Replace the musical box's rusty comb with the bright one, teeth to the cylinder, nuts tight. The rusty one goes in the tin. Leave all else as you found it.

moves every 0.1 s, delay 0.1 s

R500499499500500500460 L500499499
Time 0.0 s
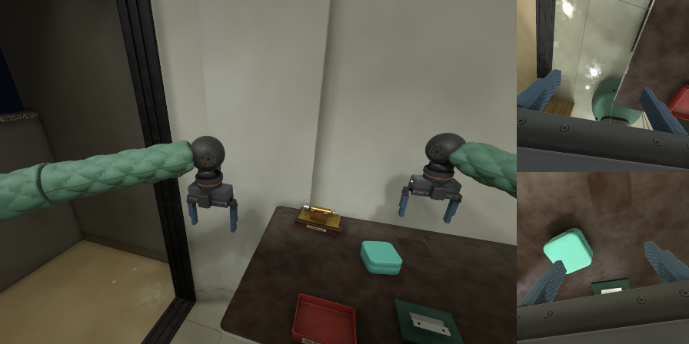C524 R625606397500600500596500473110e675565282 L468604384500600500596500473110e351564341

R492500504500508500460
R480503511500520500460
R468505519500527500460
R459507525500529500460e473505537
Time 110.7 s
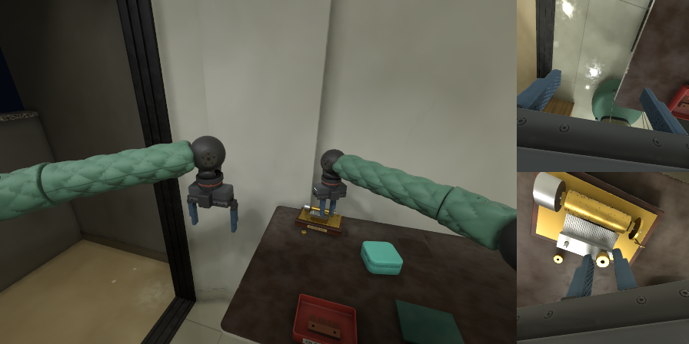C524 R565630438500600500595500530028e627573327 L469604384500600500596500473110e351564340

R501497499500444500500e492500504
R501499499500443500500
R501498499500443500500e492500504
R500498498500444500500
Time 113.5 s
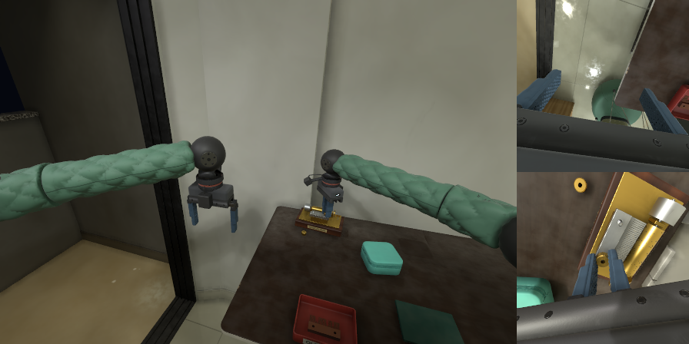C524 R565630438500600500488500599017e627572327 L469604384500600500596500473110e351564341

R501500498500556500500
R501500498500556500500e492507504
R501500498500557500500
R501500498500556500500e492505504
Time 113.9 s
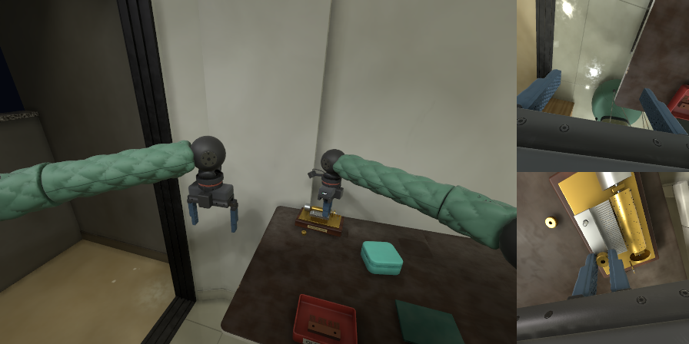C524 R565630438500600500566500575017e628573327 L469604384500600500596500473110e351564340

R501500498499555500500
R501500498499557500500e491507504
R501500498500556500500
R501500498500557500500e492506504
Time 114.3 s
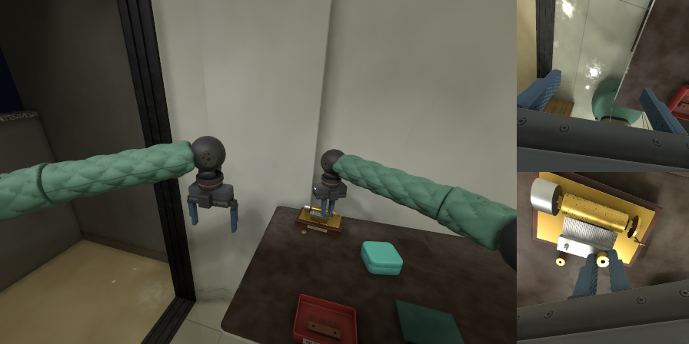C524 R565630438500600500600500502017e627573327 L469604384500600500596500473110e351563340

R501500498500555500500
R500500498500557500500e492506503
R500500498500557500500
R500500498500556500500e491508504
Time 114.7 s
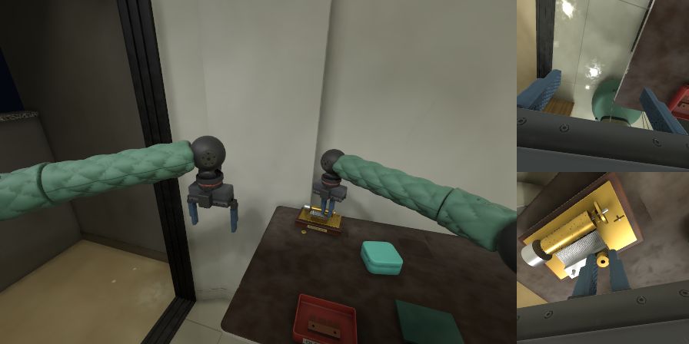C524 R565630438500600500568500426017e627575327 L469604384500600500596500473110e351564340

R500500498500555500500
R500500498500556500500e492507503
R500500498500555501500
R500500498500556501500e492507504
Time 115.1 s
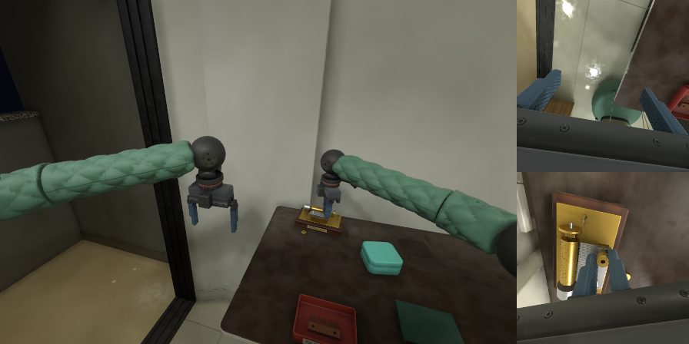C524 R565630438500600500491500400017e627576327 L469604384500600500596500473110e351564340

R500500498500552500500
R500500499500532500500
R500500499500511500500
R500500499500502500504
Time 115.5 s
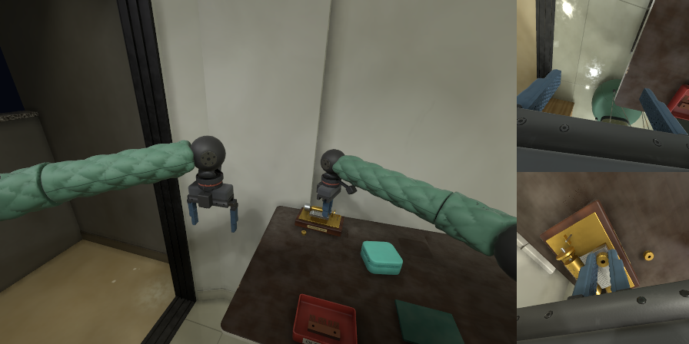C524 R565630438500600500436500423017e627578327 L469604384500600500596500473110e351564341

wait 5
R501498499500500500500
hold
hold
hold
R501498498500500500500
hold
hold
hold
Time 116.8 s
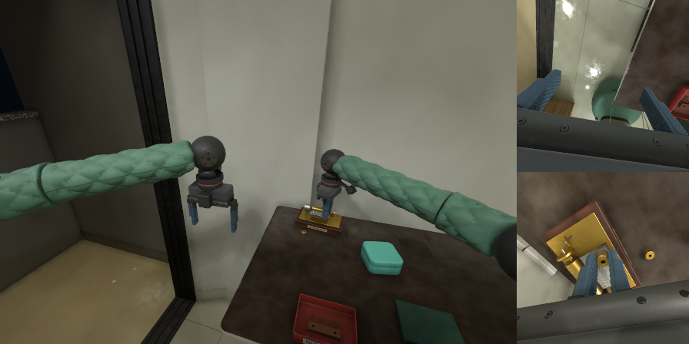C524 R565630438501600500435500424017e627578326 L469604384500600500596500473110e351564340

R500499499500485501510
R500500499500470501500
R500500499500457500500e491500505
R500500499500449500500
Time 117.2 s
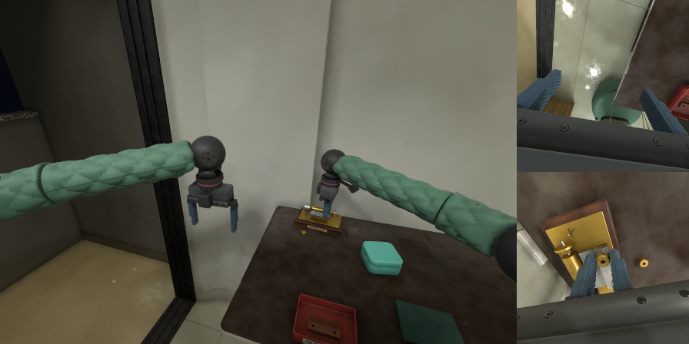C524 R565630438500600500460500408027e627578327 L469604384500600500596500473110e351564341

R500498499500445500500e493498503
R501498498500445500500
R501497499500444500500
R500498499500443500500e492499504
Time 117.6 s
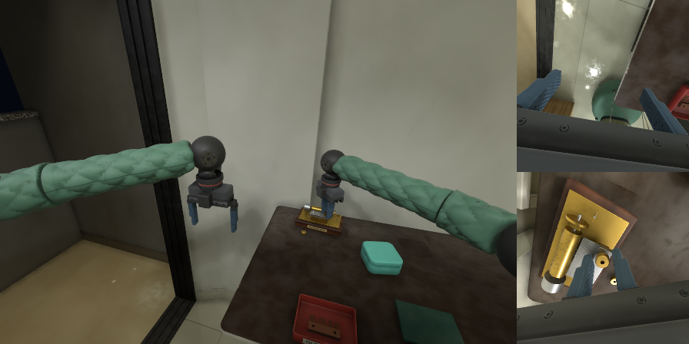C524 R565631438500600500539500408027e627576327 L469604384500600500596500473110e351564340

R500499499500443500500
R501498499500445501500e492499505
R501499498500443501500
R501498498500445500500
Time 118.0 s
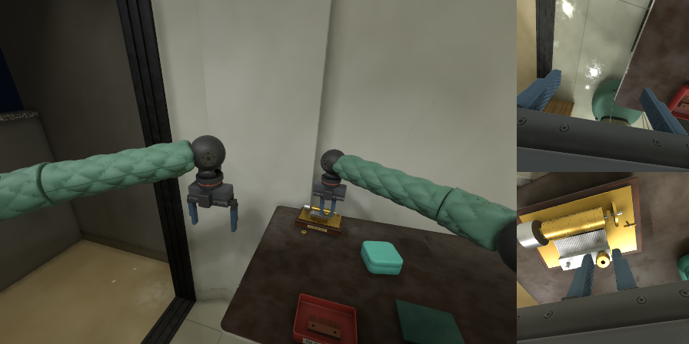C524 R565630438500600500595500469027e627574327 L469604384500600500596500473110e351563340

R500498499500445500500e491501504
R500498499500444500500
R500498499501445500500e492499505
R500499498501444500500
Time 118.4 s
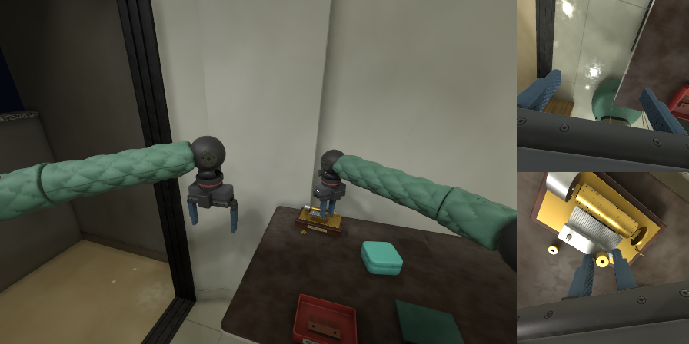C524 R565631438500600500587500549027e627574327 L469604384500600500596500473110e351563340

R501498499500443500500
R501498499500445500500e491501505
R500498499500445500500
R501498498500444500500e491500506
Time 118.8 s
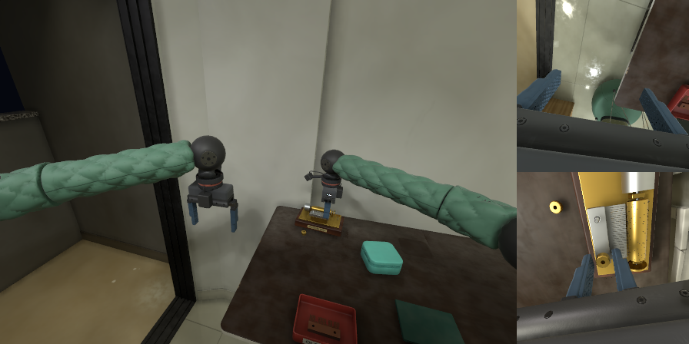C524 R565631438500600500521500598027e627573327 L469604384500600500596500473110e351564340

R500499498500445500500
R501498499501445500500e493500504
R500498499500444500500
R501498499500443500500
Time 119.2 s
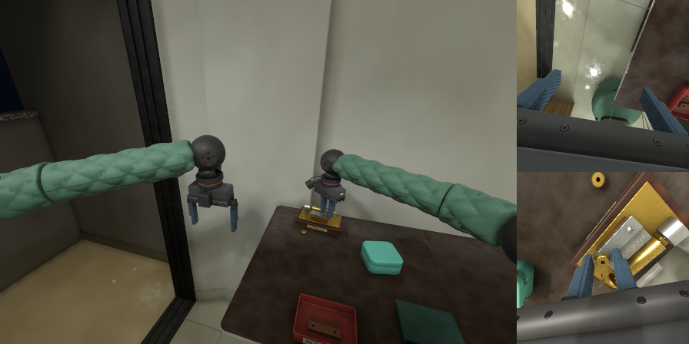C524 R565630438501600500441500581027e627571327 L469604384500600500596500473110e351564340

R500500498500445501500e493504503
R501499498500445501500
R501498499500444500500
R500499499501448500500e491502506
